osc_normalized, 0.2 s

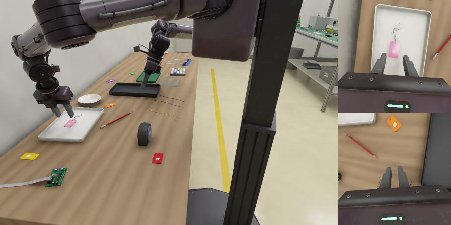R 400 -58 90, 26 35 -90, 44 -87 -21, 15. L 566 254 63, 10 -36 -93, -94 -33 3, 40. Base. Camera -82 790 456, 34 -82 -46, -92 -39 1

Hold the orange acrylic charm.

[-0.124, -0.116, -0.018, -0.066, 0.034, -0.181, 0.73, -0.001, -0.116, 0.042, 0.038, 0.118, 0.359, 0.28, 0.000, 0.000, 0.000]
